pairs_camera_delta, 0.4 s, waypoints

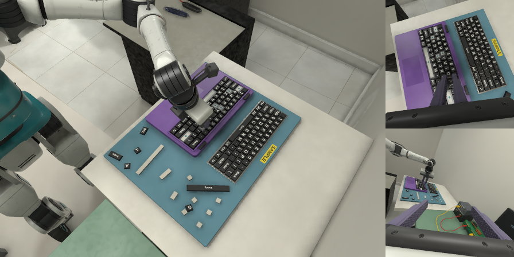R -414 255 372, 94 -18 30, 35 61 -71, 128. L 29 -23 757, 27 29 92, 66 64 -39, 16. Base. Camera 1559, -2 -51 -86

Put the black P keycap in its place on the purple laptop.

R: position x=+0 y=+0 z=+0 | L: position x=+2 y=+2 z=+11 rotation rx=+0.2 ry=-4.1 rz=-7.3 grip=-2 | base forward=-1 left=+0 turn_left=+0.0
